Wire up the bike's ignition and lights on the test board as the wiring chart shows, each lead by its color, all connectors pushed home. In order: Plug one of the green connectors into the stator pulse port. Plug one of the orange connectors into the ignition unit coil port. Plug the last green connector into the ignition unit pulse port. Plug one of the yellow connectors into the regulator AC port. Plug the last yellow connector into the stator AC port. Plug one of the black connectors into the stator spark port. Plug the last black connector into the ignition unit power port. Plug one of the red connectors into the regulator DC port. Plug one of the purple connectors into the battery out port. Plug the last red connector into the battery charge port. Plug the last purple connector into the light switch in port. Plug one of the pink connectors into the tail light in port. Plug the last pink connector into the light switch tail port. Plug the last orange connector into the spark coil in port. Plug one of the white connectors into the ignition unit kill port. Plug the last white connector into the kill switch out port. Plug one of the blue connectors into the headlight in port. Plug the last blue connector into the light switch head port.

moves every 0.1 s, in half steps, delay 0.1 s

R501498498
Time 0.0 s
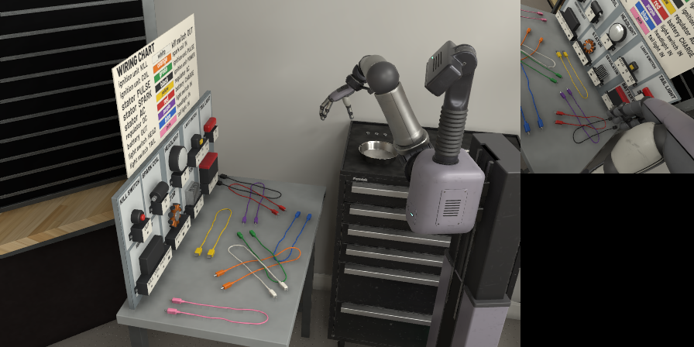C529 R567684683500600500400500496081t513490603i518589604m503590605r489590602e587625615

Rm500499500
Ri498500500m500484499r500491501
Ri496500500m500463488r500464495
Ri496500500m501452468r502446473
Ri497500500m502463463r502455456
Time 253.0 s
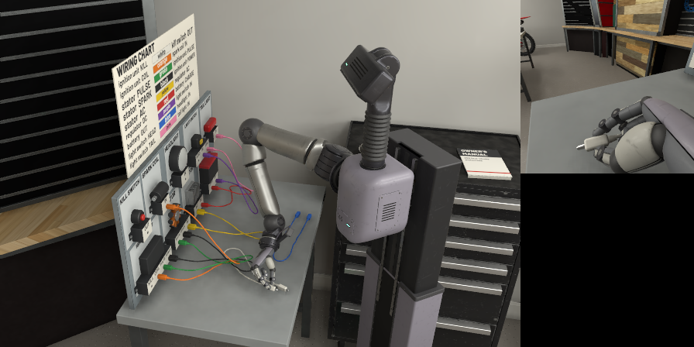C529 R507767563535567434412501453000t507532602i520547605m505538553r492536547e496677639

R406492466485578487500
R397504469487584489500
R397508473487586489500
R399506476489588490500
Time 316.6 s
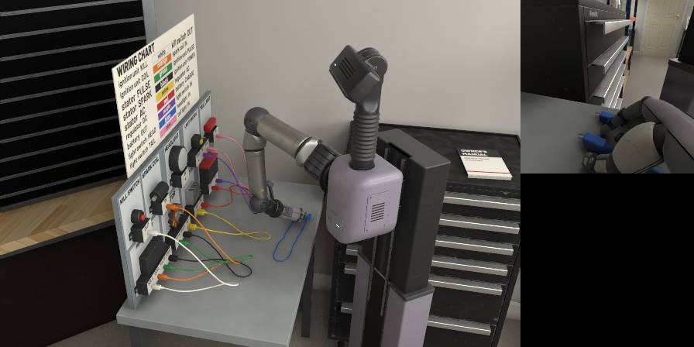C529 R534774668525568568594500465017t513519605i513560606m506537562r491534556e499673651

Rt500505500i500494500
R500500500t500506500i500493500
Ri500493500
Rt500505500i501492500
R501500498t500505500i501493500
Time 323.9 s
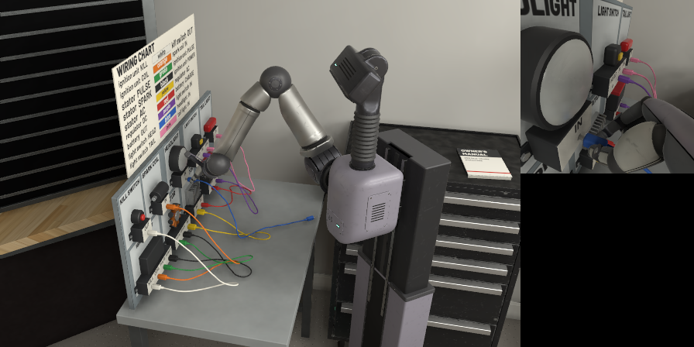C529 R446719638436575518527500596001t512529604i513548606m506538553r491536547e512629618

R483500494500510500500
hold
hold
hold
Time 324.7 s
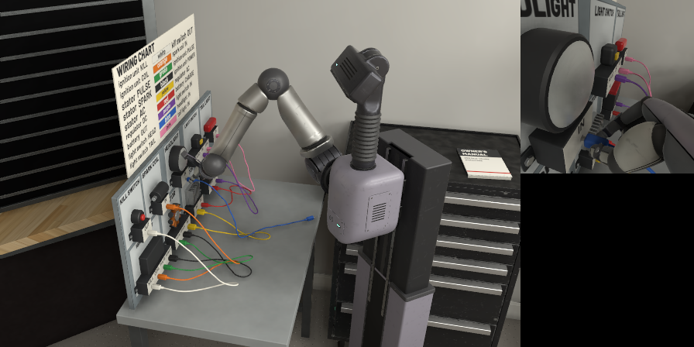C529 R445718638437575521532500595001t512530603i513548606m506538553r491536547e510630617

R480502496502510501500
R477502495499512502500
R474502496499510502500
R475502498499506502500
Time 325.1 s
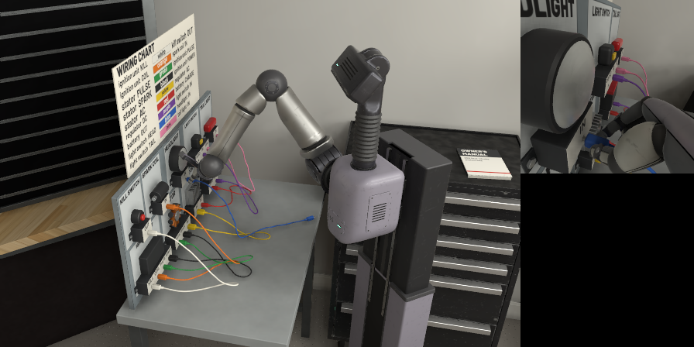C529 R444718637438575525537500593001t511530603i513548606m506538553r491536547e508631616

hold
hold
hold
Rt510531482i509463475
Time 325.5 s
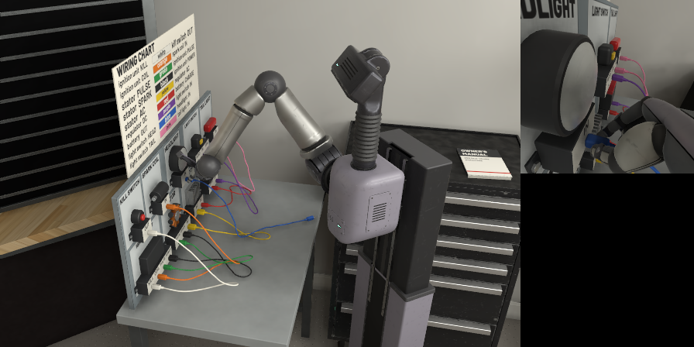C529 R443718638439575526539500592000t511531603i513549606m506538553r491536547e507632616

hold
Rt508524489i507470484
R490502499t503509497i502489496
R496502501t500499500i500501500
R499502502t500498500i500502500
R506500502500500500500t500496500i500502499
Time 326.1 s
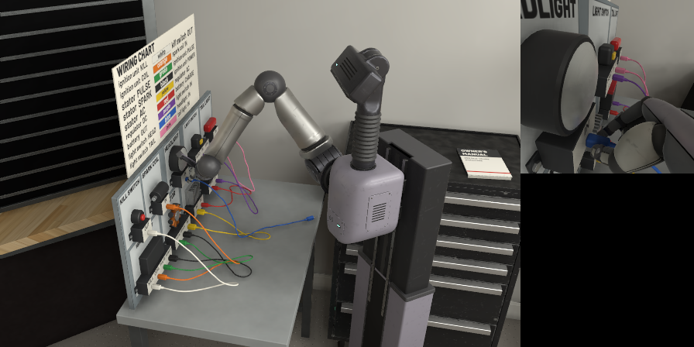C529 R443719638438574526539500592002t510530603i513552606m506538553r491536547e507631616

R516482497t500496500i499503499
R530462491500502500500t501488501i499510499m500498503r500499504
R547444486500512500500t502490501i500508500m500499503r500498505
R561438482502526501500t502494501i500505500m500499506r500498506
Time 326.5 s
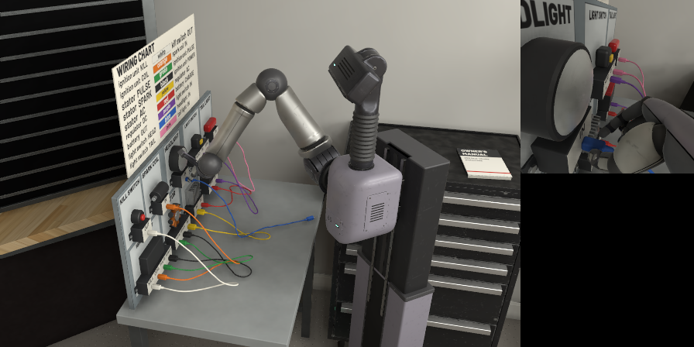C529 R445716637439575526539500592012t511522604i512558605m506537554r491535549e510630616

R581452484502546501500m500500505r500499504
R597476487501564503500m500500505r500500503
R614506493501572503500i500499500m500500504r500500502
R625528498502574501500m500500502
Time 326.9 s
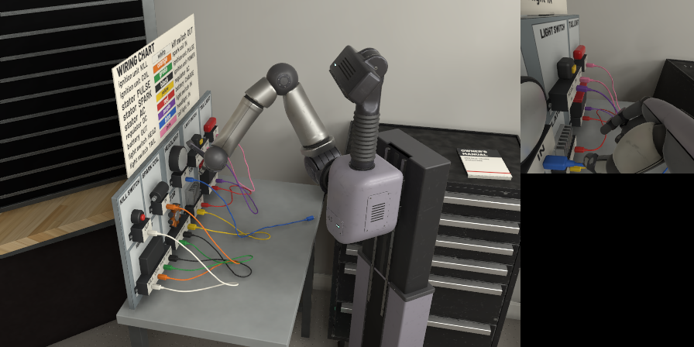C529 R458709636446574541561501579017t512519604i513560606m506536560r491534554e517625614

R631548504502570501500m500500502
R634558507504568501500
R635566512504566501500
R634570514504564499500
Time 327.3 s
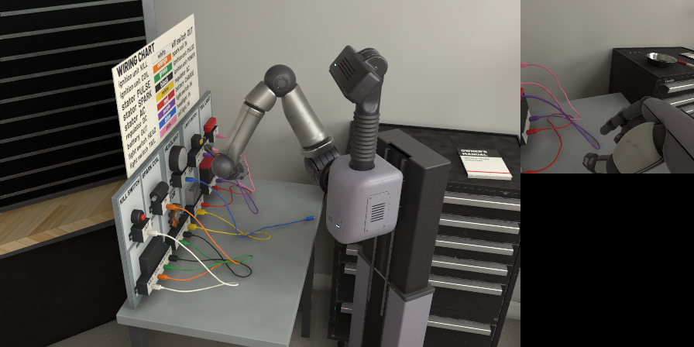C529 R479716638464573559586501551017t512519604i513560606m506536562r491534555e515626612

R630572519503564499500
R625576521503564499500
R620580526502566501500
R615582529502568501500
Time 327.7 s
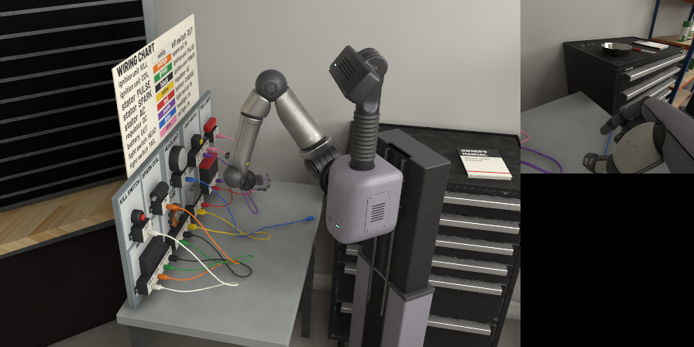C529 R500728641487572568598500519017t512519604i513560606m506536563r491534555e509630614

R608584531503570499500
R600586534503572499500
R590588540503574499500
R583588543504578499500
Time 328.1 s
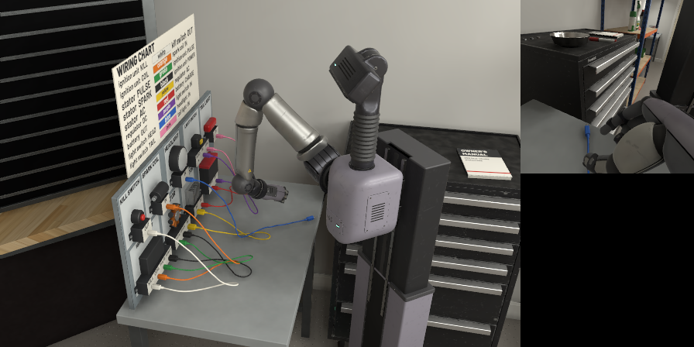C529 R517742647514571569598500481017t512519604i513560606m506536563r491534555e500639621

R574586545503582499500
R566582542503584499500
R555572539503582499500
R544562533503576499500
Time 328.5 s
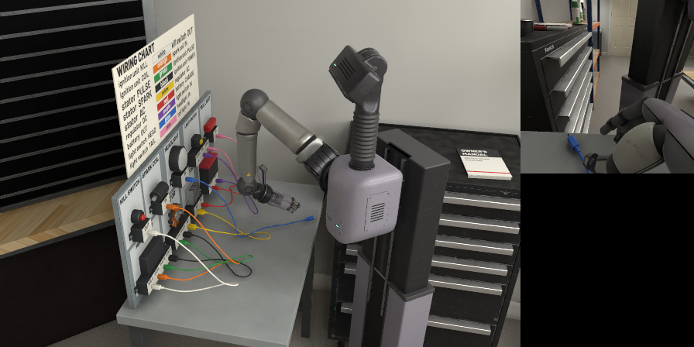C529 R530756654543570557580500440017t512519604i513560606m506536563r491534555e497653637

R534550526503566499500
R525542519503554499500
R521536513501534498500
R516530509500518500500
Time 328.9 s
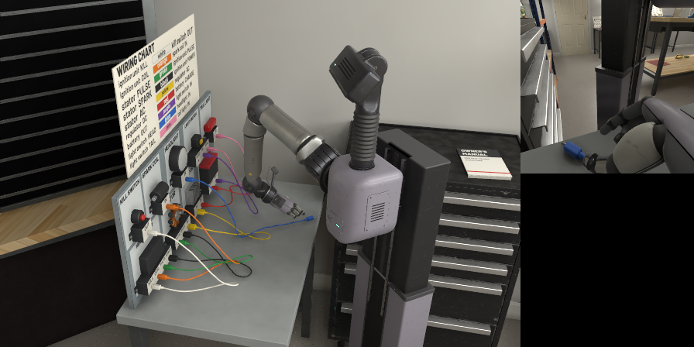C529 R536764658562568539553500415017t512519604i513560606m506536563r491534555e502663650

R511520504500508500500
R506510502
hold
hold
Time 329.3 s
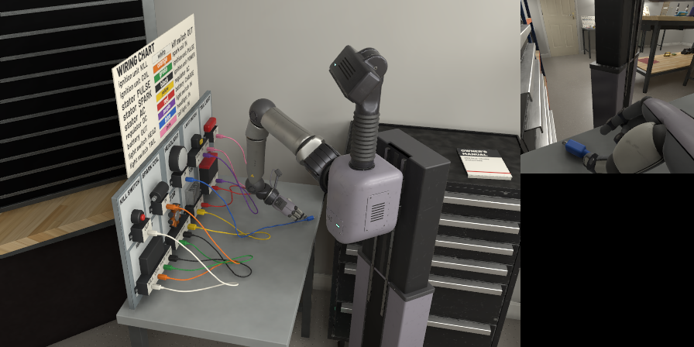C529 R538767659564568535548500412017t512519604i513560606m506536563r491534555e504667653

hold
R513510504
R524522512500502500500
R532532517
R532534517
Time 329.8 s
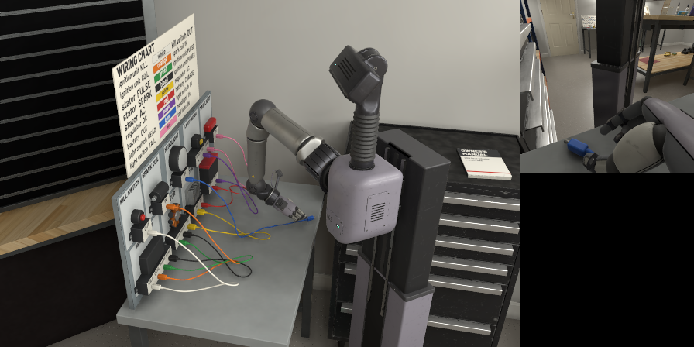C529 R539769659564568535548500412017t512519604i513560606m506536563r491534555e504668654

R527528513
R520520509
hold
hold
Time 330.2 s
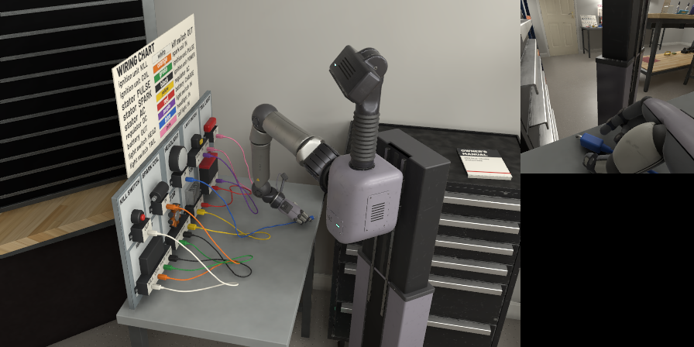C529 R543774662564568535548500412017t512519604i513560606m506536563r491534555e506673657

hold
hold
Rt501504500i500495500
R501500498i500494500
Rt500505500i500494500
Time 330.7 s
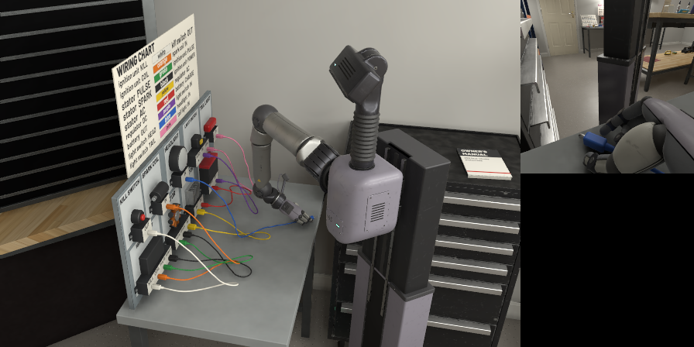C529 R544774662564568535548500412014t512520604i513558606m506536563r491534555e506674657

Rt500504500i500494500
Rt500504500i501494500
Rt500504500i501494500
Rt500504500i501493500
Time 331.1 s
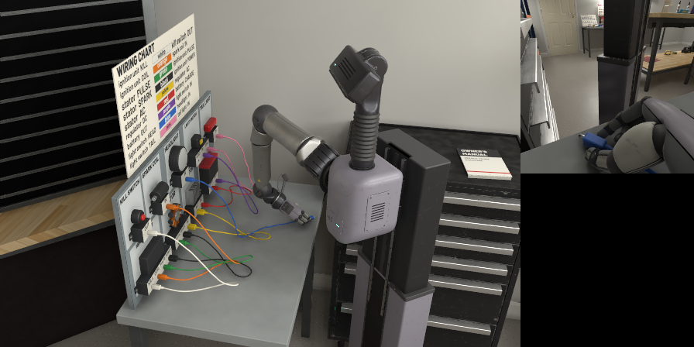C529 R544775662564568535548500412006t513525604i513550606m506536563r491534555e506674658

Rt499500500i500497500
Rt500506498i501492497m500500499
Rt501512496i502487494m500500497r500500498
Rt501510497i502492496
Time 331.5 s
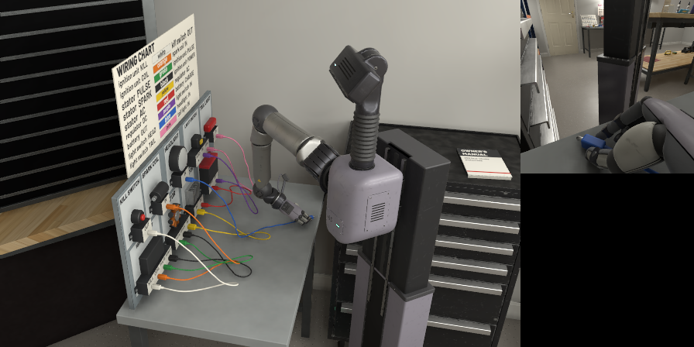C529 R544775662564568535548500412004t513525604i513547606m506536562r491534555e506674657

Ri501493497m500500497r500500497
Rm500500497
Rr500500498
Rm500500497r500500498
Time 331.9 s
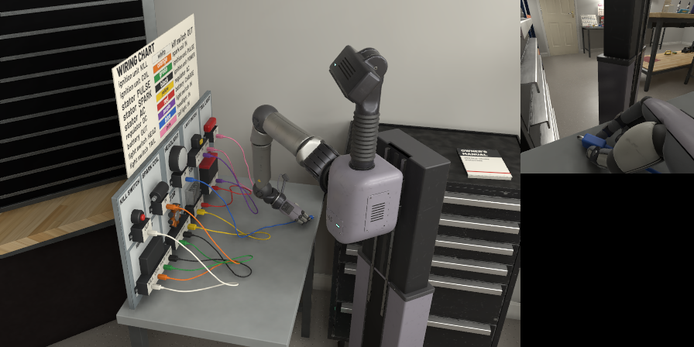C529 R544775662564568535548500412003t513527604i513548605m506536558r491534552e506674658

hold
Rm500500497r500500498
hold
Rt501508498m500500498r500501498
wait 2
R501478498m500501499r500501499
R499456496500498500500
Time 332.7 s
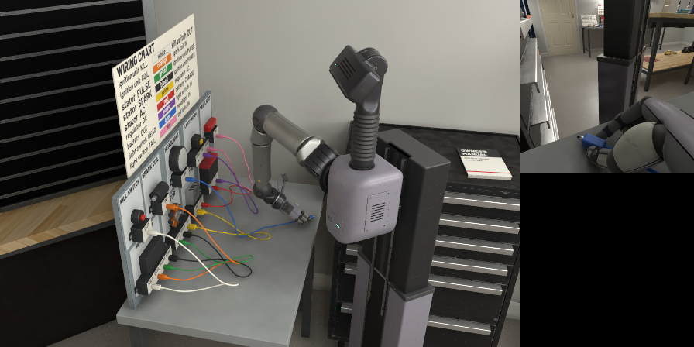C529 R544775662564568535548500412003t513526604i513548605m506537554r491535548e506674658

R492432487501486496500
R482422477502470494500t501509497i502491497r500501499
R466424468503446490500t501511496i502489496
R452432461504428489500t501513496i502487495
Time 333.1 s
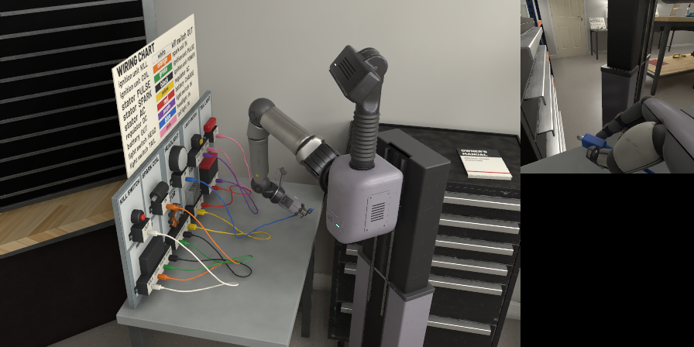C529 R542765661562567541556499417003t513527604i514548605m506538553r491536547e503666652

R434440464502418488500t501515495i502485494
R421446470501414490500t501508498i501491497m500500499
R412448480499414489500i501492497
R405450488499416491500
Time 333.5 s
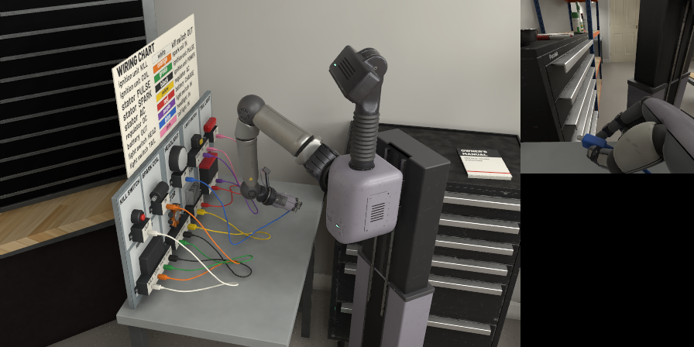C529 R531755656542563565586496449003t513527604i513548605m506538553r491536547e495658638

R400448497497416491500t501508498
R398448505497418491500
R394446510495418490500
R393446514495420490500
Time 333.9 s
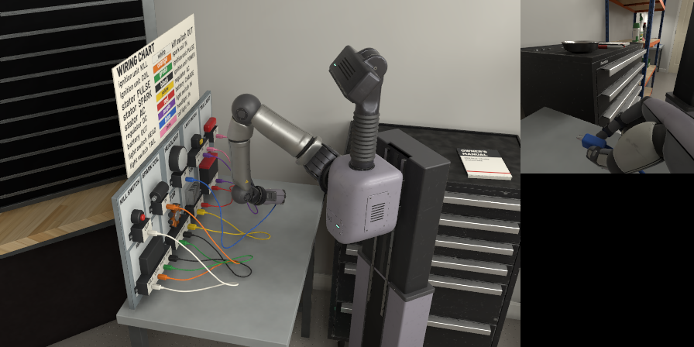C529 R514747656512563576599491492004t513526604i513548605m506538552r491536547e491651623

R391444518495422490500
R392442522495422488500t501510497
R393440524496422486500t502512496i502489496
R395438525498420487500t502514495i502487495
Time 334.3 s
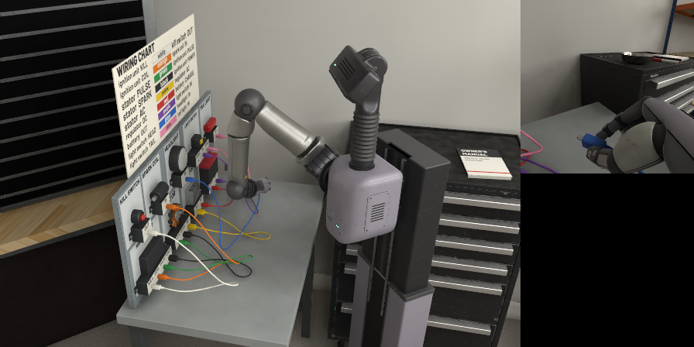C529 R496739659483566573593485535003t513527604i513548605m506538552r491536547e494644614

R397436526500420487500t502515495i503485494
R399434526504420489500t502516494i503483493
R405432526506418489500t502518494i503482492
R412432526509418490500
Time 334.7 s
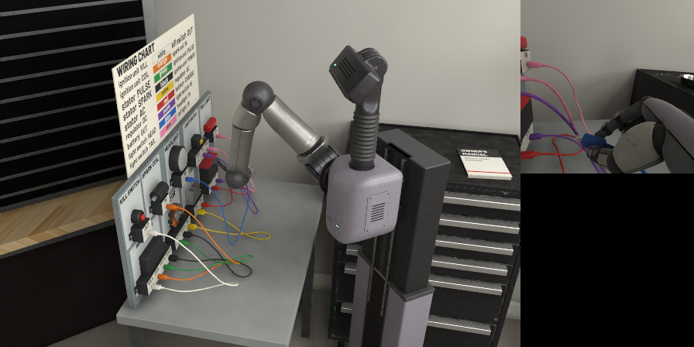C529 R478729663458568560568480571002t513528604i516547605m506538552r491536547e500636609

R430436528512420495500i500482491
R447444527515426500500t504517493
R454464525511442504500
R451484522509460505500
